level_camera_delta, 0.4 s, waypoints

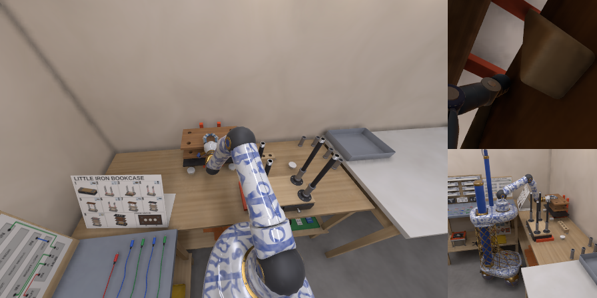R -82 614 711, -10 2 99, 0 -100 2, 12, tips 0 -21 147, 11 7 147, -6 6 148. Base. Head -6 46. Camera 1609, 0 72 70, 100 0 0

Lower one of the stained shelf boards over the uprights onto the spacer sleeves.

R500498499500500500525t500535478i461478463m536476460 B500500500
